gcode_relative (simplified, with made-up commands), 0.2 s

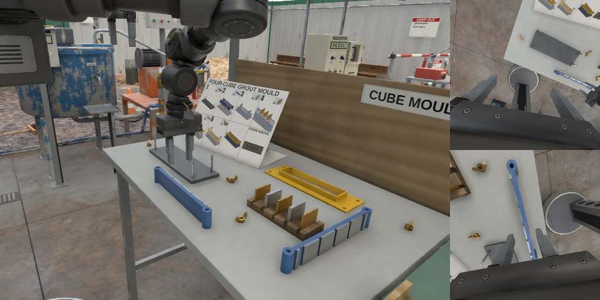R 375 -310 956, 0 0 -100, -98 19 0, 44. L 450 82 1234, 0 0 -100, 0 -100 0, 110. Base. Camera -111 -919 1277, 69 63 -36, 69 -73 4

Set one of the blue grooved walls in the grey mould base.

T1 G91 G1 X0.2 Y0.0 Z-32.0
